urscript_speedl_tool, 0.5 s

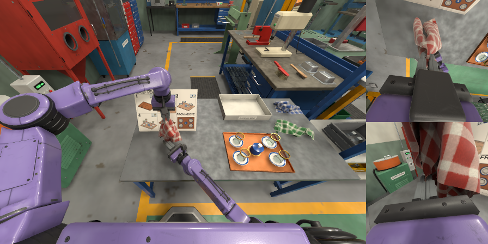R -101 620 368, -71 0 71, 71 0 71, 5. L -83 446 401, 0 100 1, 100 0 0, 10. Base. Head 0 50. Camera 1541, 0 77 64, 100 0 0

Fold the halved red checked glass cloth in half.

speedl(in_tool([0.001, 0.000, 0.000, 0.00, 0.00, 0.00]), a=5) # right
rq_move(252) # right
speedl(in_tool([0.000, 0.000, 0.000, 0.00, 0.00, 0.00]), a=5) # left
rq_move(241) # left
set_base([0.000, 0.000, 0.000])
set_head([0.00, 0.00])
